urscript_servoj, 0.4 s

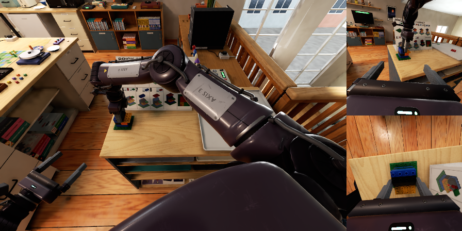R joints 96 -4 -129 43 -59 33 -93, 636 -26 70, 5 9 -99, 86 -52 0, 62. L joints 66 86 -113 117 21 22 -118, 459 200 130, 60 -78 -19, -79 -61 0, 110. Torso joints 769. Base. Head -31 51. Camera 114 -36 615, 54 -32 -78, -51 -86 0
servoj([1.6781, -0.0770, -2.2454, 0.7518, -1.0233, 0.5707, -1.6193]) # right
rq_move(110) # right
servoj([1.1502, 1.4987, -1.9744, 2.0366, 0.3713, 0.3922, -2.0632]) # left
rq_move(0) # left
set_torso([0.769])
set_base([0.000, 0.000, 0.0000])
set_head([-0.5337, 0.8919])

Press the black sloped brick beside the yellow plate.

servoj([1.6921, -0.0559, -2.2268, 0.7979, -1.0265, 0.5446, -1.6068]) # right
rq_move(85) # right
servoj([1.1515, 1.5085, -1.9741, 2.0462, 0.3686, 0.3926, -2.0673]) # left
set_base([0.000, 0.000, 0.0002])
set_head([-0.5325, 0.8919])
